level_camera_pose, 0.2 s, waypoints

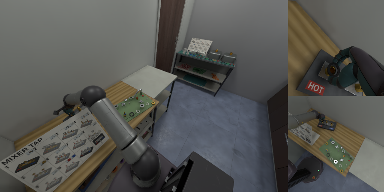R -597 672 497, -1 100 1, -92 -1 40, 38, tips 15 19 124, 24 73 125, 6 72 125, -10 43 56, -22 41 51. Base. Camera 756, 0 68 73, 100 0 0
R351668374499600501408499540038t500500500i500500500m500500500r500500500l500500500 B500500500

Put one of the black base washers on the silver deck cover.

R351669374498600501409498541024t500512498i499497500m500493498r500499500l501499501
